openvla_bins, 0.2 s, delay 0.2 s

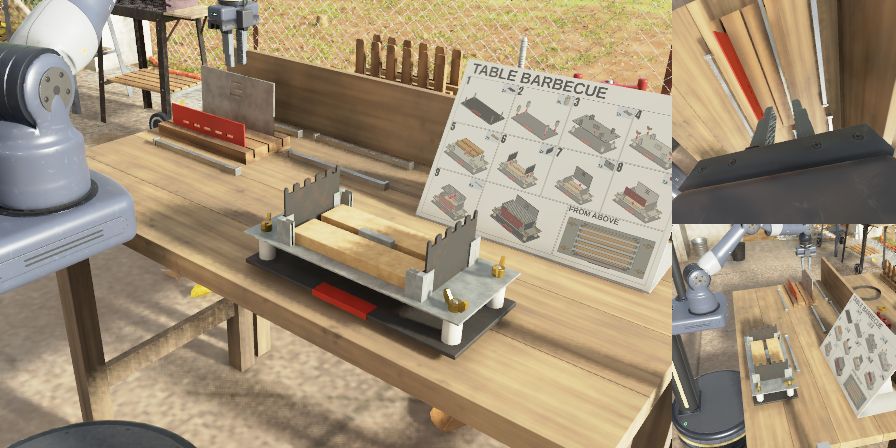R -224 -367 1606, -2 90 44, 63 -34 70, 26. Base. Camera 582, 2 -89 -45

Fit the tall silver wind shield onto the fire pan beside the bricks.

131 138 133 129 128 128 39 128 128 128
